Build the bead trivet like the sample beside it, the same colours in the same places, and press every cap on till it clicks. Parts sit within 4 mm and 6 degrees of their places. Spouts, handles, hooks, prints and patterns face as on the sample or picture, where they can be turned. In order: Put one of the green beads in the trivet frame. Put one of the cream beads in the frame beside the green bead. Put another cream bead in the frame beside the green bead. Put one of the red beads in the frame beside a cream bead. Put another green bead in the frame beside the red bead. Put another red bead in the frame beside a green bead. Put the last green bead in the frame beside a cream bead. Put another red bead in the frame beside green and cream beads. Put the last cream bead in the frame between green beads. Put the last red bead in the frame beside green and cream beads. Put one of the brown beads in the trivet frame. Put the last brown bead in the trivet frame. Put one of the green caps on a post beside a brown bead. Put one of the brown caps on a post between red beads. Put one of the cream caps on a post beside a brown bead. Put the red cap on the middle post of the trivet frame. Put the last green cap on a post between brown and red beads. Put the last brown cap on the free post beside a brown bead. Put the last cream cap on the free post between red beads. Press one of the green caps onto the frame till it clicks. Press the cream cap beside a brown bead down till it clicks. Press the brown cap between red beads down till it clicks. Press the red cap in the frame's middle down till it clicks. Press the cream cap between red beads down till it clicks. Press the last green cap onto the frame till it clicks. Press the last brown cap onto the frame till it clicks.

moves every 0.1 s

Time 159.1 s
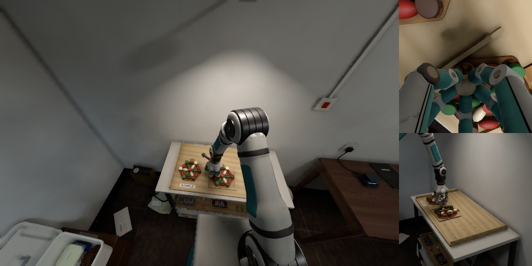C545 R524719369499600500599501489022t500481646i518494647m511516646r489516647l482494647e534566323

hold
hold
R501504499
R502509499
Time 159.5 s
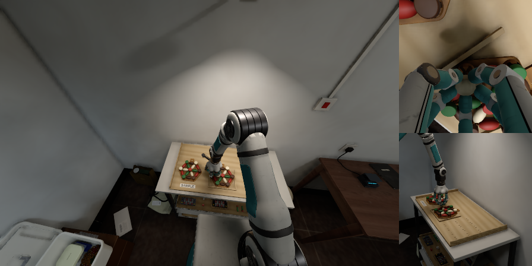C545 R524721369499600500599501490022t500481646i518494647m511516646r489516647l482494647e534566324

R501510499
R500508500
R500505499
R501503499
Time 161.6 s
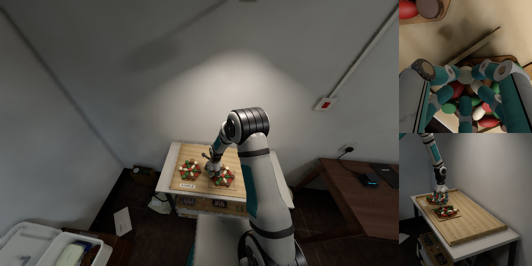C545 R524718369499600500599501490034t500475646i524492647m514520647r485520647l476492647e535565323

R504500502t500502500i497501500m499498500r502498500l503501500
R506500506t500505500i494502500m497495500r504495500l506502500
R509501510t500509500i491503500m495493500r506492500l509503500
R512502513t500510500i489503499m494491500r507491499l511503499
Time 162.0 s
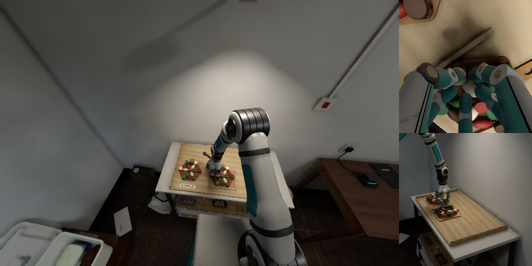C545 R527719373499600500599501490021t500482647i518494647m511515647r489515647l483494647e536566324

R514503516t500505500i494502499m497496500r504495499l506502499
R515503517500500499500t500505500i494502499m497495499r503496499l505502499
R515502517t500502499i496501498m498497498r502497498l504501498
R513501515t500506497i491503495m494492495r505492495l509503495
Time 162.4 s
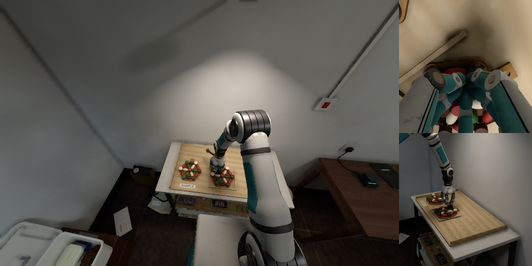C545 R533720380500600500599500490009t500487646i511496646m508510646r493510646l489496646e539570327

R510501511t500502500i499500500m499498500r501499500l501500500
R507502508t500502499i497501499m498498499r501498499l503501499
R504505503t500502499
R501508500t500501500i501500500m499500500r499500500l500501500
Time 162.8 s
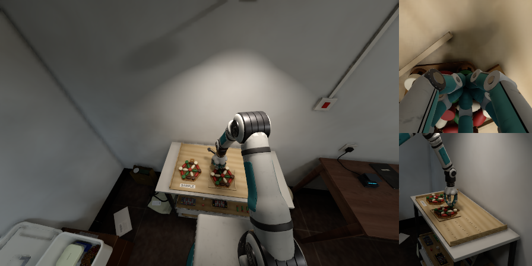C545 R535722383500600500599500490007t500488646i510497646m507510646r493509646l490497646e541573329

R500509499t500503499i497501498m498497498r502497498l504501498
R501511499t500506497i494502496m496494496r504494496l507502496
R501514499
R501515499i494502497
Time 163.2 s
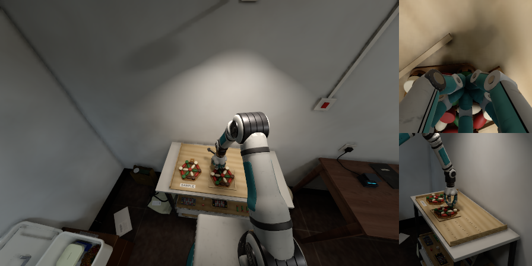C545 R535723385500600500599500490005t500489646i510497645m506509645r494509645l491497645e541574332

R502515499
hold
R502515498
hold
R502514498
R502505498
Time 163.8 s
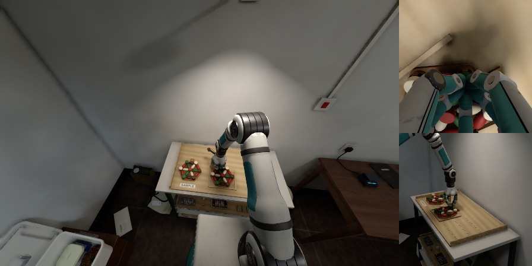C545 R535723385500600501599500490005t500489646i509497645m506509645r494509645l491497645e541574331

R503495498
R510492498
R519492496
R530495494i493502496m496494496r504494496l507502496
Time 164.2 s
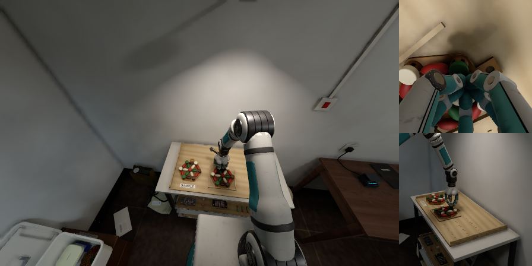C545 R540721383500600500599500490005t500489646i510497645m506509645r494509645l491497645e543572329

R537498494t500506497i492503496m495493496r505493496l508503496
R533500495t500507496i491503495m494492495r506492495l509503495
R524502497t500508496i490503494m494491494r506491494l510503494
R512505498t500509495i489503493m493490493r507490493l511504493
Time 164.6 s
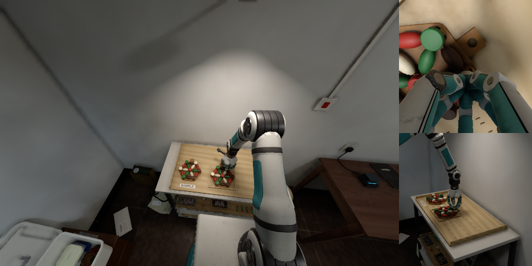C545 R552721381500600500599500489004t500490646i509497645m506508645r494508645l491497645e551571329

R504508498t500499501i501500501m501501501r499501501l499500501
R501510499t500501499i498501499m499498499r502498499l502501499
R501511499t500504498i495502497m497496497r503496497l505502497
R501514499t500508496i488503493m493490493r507490493l512503493
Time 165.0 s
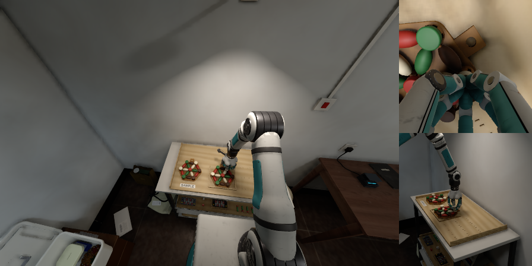C545 R553723382500600500599500490005t500490645i510497645m506509645r494509645l490497645e551573331

R500516499t500511494i484505490m490486490r510486490l516505490
Rt500511494
hold
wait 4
R501514497
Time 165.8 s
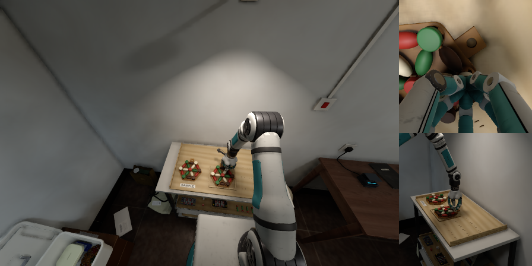C545 R552723383500600501599500490003t500491645i508498645m506508645r495508645l492498645e551573331

R501505497
R502496496
R504492490
R508491482
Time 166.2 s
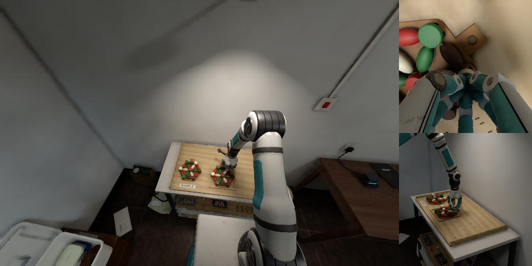C545 R553721380500600500599500490003t500490646i508497645m506508645r495508645l492497645e552570328

R512495471t500499501i502499502m501501502r499501502l498499502
R515499464
R513501469m500500501
R510502478
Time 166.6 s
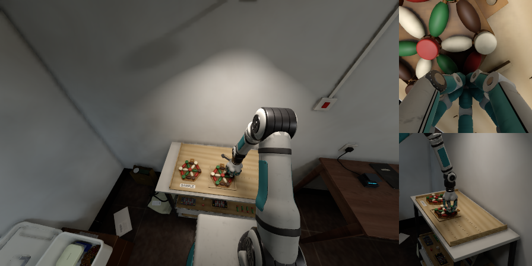C545 R558721369500600500599500489008t500488647i511496647m507510648r493510648l489496647e555565325

R505506489
R502509496
R500507499
R500498499m500499499r501499499
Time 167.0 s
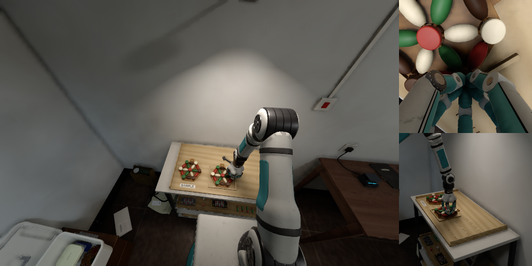C545 R560722365500600500599500490008t500487647i510496647m506510647r493510648l488496648e556566325

Rl502501499
Rl501501499
hold
hold
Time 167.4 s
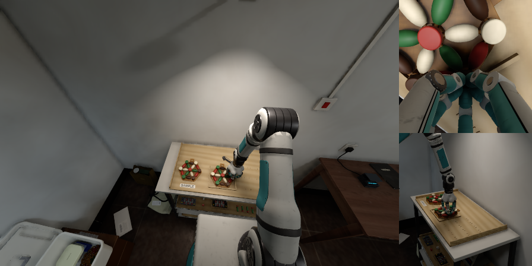C545 R560722365500600500599500490009t500487647i511496647m507510647r493510647l489496647e556566325

hold
R500502500
R500505500
R500508499
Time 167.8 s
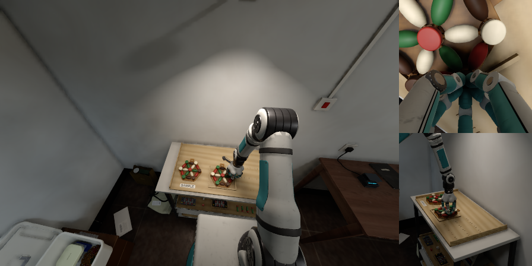C545 R559722365500600500599500489009t500487647i511496647m507510647r492510647l489496647e556566325

R500513499
R500515499500500501500
R500517499r502498499
R500518499l502501500
